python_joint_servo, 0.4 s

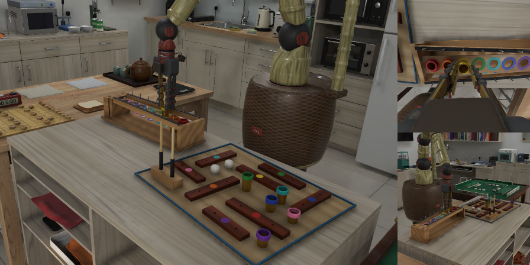R joints 23 14 34 96 -1 35 -31, 519 -210 141, 0 -2 -100, 16 -99 2, 33. Torso joints 266. Base. Camera 1350 944 607, -61 -70 -38, -76 64 5
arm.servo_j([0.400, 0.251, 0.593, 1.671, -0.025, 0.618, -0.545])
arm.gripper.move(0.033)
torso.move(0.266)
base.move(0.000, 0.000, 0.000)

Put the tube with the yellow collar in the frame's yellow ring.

arm.servo_j([0.399, 0.289, 0.617, 1.659, -0.026, 0.567, -0.542])
arm.gripper.move(0.000)
